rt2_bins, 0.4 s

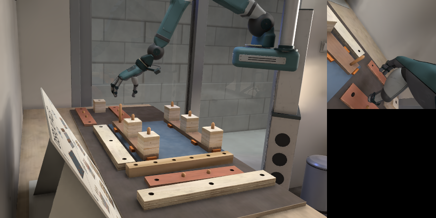R 591 298 148, 21 -11 -97, 71 70 8, 70, tips 15 4 124, 24 89 126, 6 89 125. Base. Camera -51 1488 414, 34 -91 -24, -93 -36 5

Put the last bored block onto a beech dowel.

0 195 95 116 112 119 126 69 128 128 128 128 128 128 128 128 128 128 128 128
